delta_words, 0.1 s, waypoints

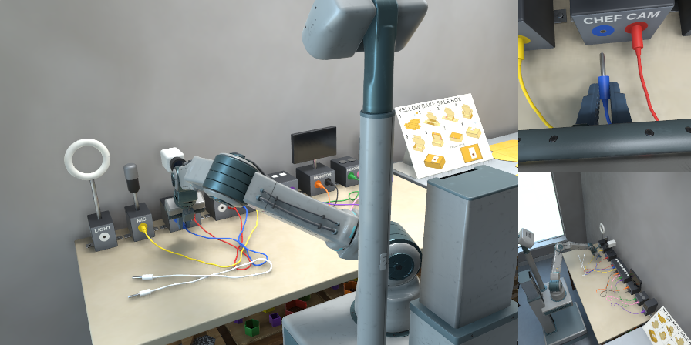R -278 640 1289, -21 86 46, 91 0 42, 12. Base. Camera 703, -2 35 94, 100 6 0

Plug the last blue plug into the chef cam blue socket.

R left 4 down 7 away 7 tipaway 0 close 12 B500500500
